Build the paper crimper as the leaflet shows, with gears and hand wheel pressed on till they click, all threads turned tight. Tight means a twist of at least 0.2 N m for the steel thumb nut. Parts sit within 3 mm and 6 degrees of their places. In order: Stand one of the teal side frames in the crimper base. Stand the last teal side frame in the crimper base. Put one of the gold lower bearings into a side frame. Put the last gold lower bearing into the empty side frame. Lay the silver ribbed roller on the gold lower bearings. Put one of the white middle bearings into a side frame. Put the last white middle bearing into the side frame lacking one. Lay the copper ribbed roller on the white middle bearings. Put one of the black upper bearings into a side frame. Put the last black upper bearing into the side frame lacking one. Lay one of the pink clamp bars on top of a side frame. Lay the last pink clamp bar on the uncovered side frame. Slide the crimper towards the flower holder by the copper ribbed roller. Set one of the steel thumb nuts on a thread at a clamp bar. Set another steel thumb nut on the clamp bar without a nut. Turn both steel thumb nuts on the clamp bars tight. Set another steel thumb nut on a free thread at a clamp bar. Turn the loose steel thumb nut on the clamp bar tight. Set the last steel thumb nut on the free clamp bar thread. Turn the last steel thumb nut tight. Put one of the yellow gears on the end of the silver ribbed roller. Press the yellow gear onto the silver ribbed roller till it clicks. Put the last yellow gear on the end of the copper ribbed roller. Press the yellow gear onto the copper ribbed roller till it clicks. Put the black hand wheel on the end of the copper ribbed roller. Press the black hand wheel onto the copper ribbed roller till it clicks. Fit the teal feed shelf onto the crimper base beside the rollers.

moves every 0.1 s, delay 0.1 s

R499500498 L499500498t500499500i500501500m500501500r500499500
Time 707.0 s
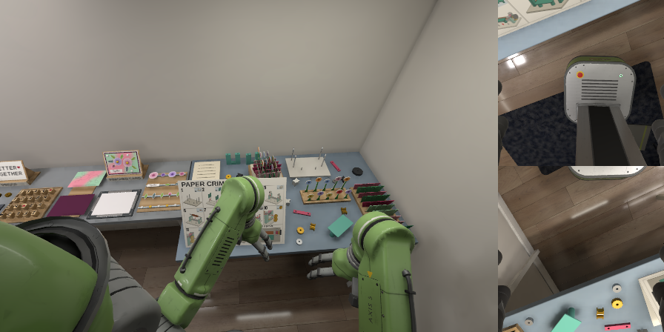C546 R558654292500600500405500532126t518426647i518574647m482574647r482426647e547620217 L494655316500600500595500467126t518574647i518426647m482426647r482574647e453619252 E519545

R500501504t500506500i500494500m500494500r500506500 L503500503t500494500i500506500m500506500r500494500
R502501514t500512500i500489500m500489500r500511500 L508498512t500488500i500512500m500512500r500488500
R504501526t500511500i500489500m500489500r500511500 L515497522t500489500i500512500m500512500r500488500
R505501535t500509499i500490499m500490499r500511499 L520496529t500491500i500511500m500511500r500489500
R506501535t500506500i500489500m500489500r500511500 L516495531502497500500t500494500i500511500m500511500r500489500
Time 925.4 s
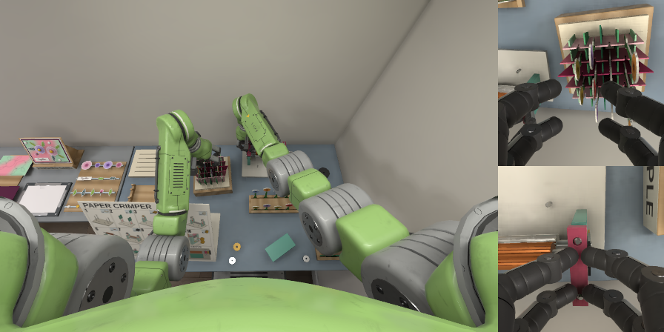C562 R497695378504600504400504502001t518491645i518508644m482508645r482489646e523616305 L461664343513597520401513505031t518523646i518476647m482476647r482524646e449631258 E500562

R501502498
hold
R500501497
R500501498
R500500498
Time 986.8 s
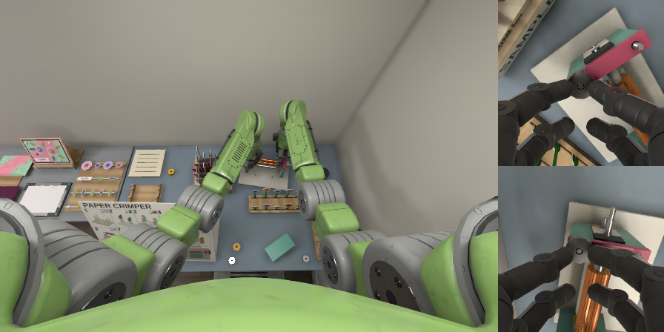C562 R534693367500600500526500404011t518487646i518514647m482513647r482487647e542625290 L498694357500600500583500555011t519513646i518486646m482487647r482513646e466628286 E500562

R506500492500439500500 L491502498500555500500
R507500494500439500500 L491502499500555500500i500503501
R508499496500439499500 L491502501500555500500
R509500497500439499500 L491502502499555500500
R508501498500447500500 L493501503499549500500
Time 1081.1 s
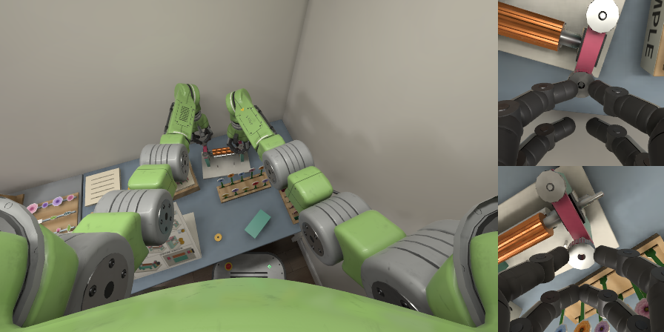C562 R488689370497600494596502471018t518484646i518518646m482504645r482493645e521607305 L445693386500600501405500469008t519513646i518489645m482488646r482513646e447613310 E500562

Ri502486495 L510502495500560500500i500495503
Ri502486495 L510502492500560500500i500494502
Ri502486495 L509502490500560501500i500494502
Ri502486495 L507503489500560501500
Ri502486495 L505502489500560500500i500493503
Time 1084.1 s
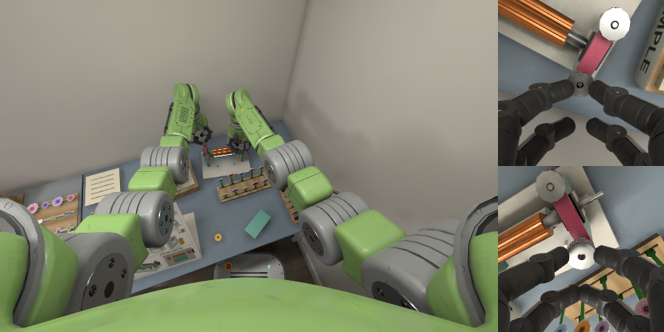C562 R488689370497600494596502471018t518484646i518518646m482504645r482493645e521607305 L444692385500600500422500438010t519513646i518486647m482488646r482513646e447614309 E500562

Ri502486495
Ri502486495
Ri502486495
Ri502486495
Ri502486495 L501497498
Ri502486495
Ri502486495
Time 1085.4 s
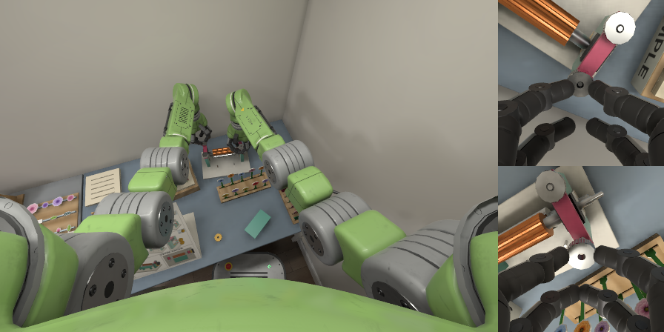C562 R488689370496600494596502471018t518484646i518518646m482504645r482493645e521607305 L443692385500600500429500430010t519513646i518486647m482488646r482513646e446615308 E500562

Ri502486495 L498499491500451500500
Ri502486495 L498498491501447500500
Ri502486495 L499499491500449500500
Ri502486495 L501501492500458500500
Ri502486495 L501503495500474500500
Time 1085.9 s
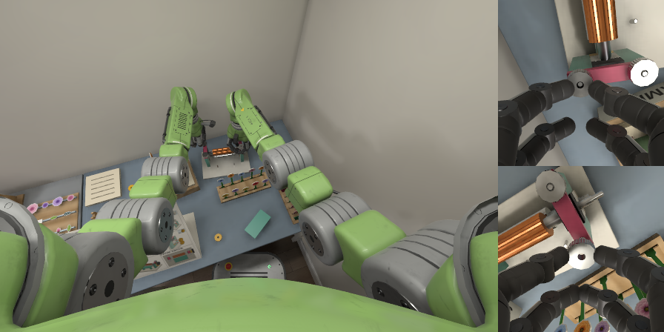C562 R488689370496600494596502471018t518484646i518518646m482504645r482493645e521607305 L442692381500600500506500400010t519513646i518486647m482488646r482513646e446620304 E500562

Ri502486495 L501503499500500500500
Ri502486495 L500504502500525500500
Ri502486495 L501503504500545501500
Ri502486495 L503503505499556501500
Ri502486495 L505503506499560501500i500498502
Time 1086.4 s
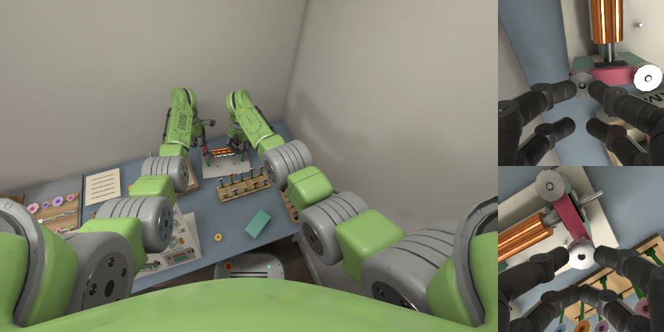C562 R488689371496600494596502471018t518484646i518518646m482504645r482493645e521607306 L442693382500600501494501400009t519513646i518488645m482488646r482513646e446619305 E500562

Ri502486495 L506503505499561500500
Ri502486495 L508503503500561500500i500497502
Ri502486495 L509503501500561501500
Ri502486495 L510503499500561501500i500496502e505489507
Ri502486495 L510503497500561501500i500495503
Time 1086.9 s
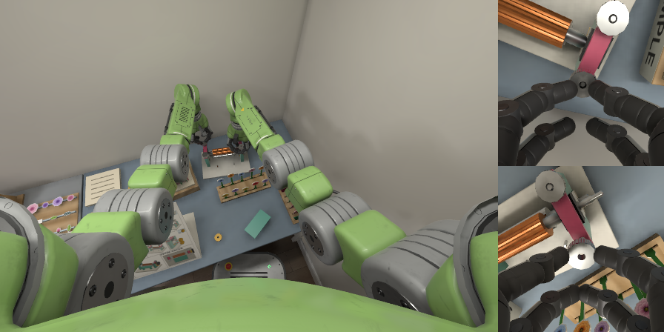C562 R488689370496600494596502471018t518484646i518518646m482504645r482493645e521607305 L445693386500600501405500468008t519513646i518489645m482488646r482513646e447612311 E500562

Ri502486495 L509503495500561500500
Ri502486495 L509503493500561500500i500495503
Ri502486495 L509504491500561501500i500495503
Ri502486495 L507504490500561501500
Ri502486495 L505504489500561501500i500494503
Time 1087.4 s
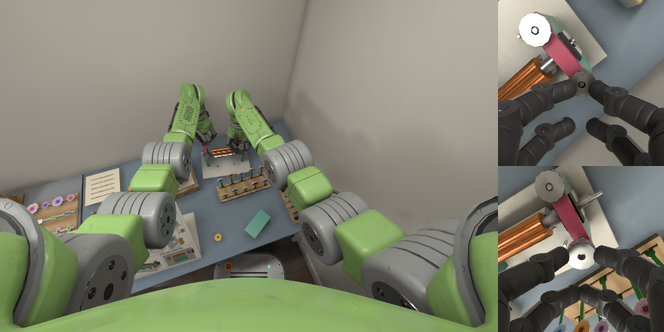C562 R488689370496600494596502471018t518484646i518518646m482504645r482493645e520607305 L449693386500600501420500561009t519513646i518489646m482488646r482513646e449611310 E500562

Ri502486495 L503504488500561500500e502500494
Ri502486495 L501505487500561500500
Ri502486495 L499505487500561500500i500493502
Ri502486495 L497505488500561500500
Ri502486495 L496504489500558500500i500493503
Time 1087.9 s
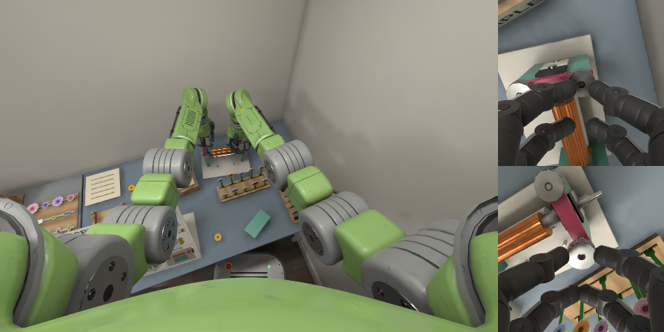C562 R488689371496600494596502471018t518484646i518518646m482504645r482493645e520607306 L451693381500600501527499596009t519513646i518488646m482488646r482513646e449612305 E500562

Ri502486495 L495502491500548500500
Ri502486495 L496500494499531500500i500493503
Ri502486495 L499499498499503500500i500492503
Ri502486495 L502498501500477500500
Ri502486495 L504498504500457500500i500498500
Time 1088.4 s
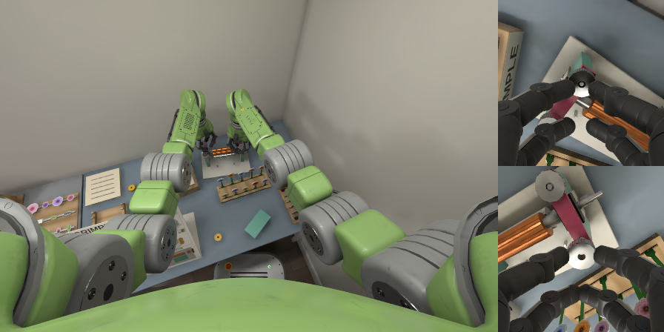C562 R488689370496600494596502471018t518484646i518518646m482504645r482493645e521607305 L450693378500600500568500573014t519513646i518483648m482488646r482513646e450613303 E500562

Ri502486495 L504497506500445500500i500504498
Ri502486495 L503498507500441500500i500505498
Ri502486495 L502499507500441500500
Ri502486495 L499498508501441500500i500502499
Ri502486495 L497498507501440500500
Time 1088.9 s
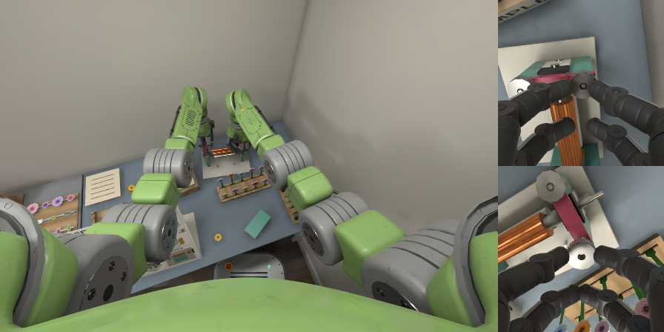C562 R488689370496600494596502471018t518484646i518518646m482504645r482493645e521607305 L451693383500600500475500597011t519513646i518486647m482488646r482513646e450612307 E500562

Ri502486495 L495499505500440500500i500501500
Ri502486495 L494499504500440500500
Ri502486495 L493499502500441500500
Ri502486495 L492498501500441500500
Ri502486495 L491498499500440500500
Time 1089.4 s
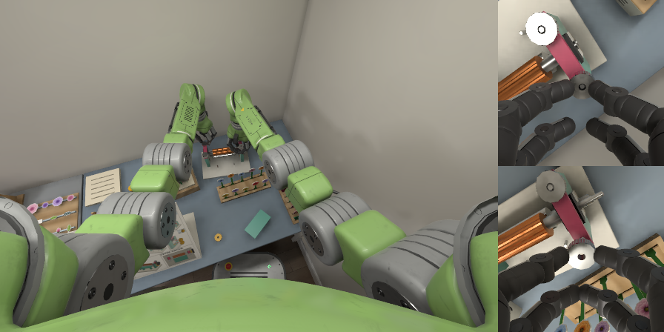C562 R488689370496600494596502471018t518484646i518518646m482504645r482493645e521607305 L448693386500600500406500533010t519513646i518487647m482488646r482513646e449612310 E500562

Ri502486495 L492498497501440500500
Ri502486495 L492499494501441500500
Ri502486495 L493500493500441500500
Ri502486495 L494499492500441500500
Ri502486495 L496499491500441500500
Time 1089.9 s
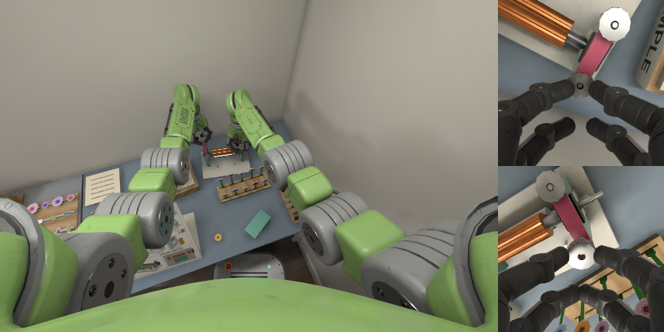C562 R488689370496600494596502471018t518484646i518518646m482504645r482493645e521607305 L443693384500600500434500425010t519513646i518487647m482488646r482513646e446616307 E500562

Ri502486495 L498499490500440500500
Ri502486495 L500499490500444500500
Ri502486495 L501501491500454500500
Ri502486495 L501502494500470500500
Ri502486495 L501503498500498500500
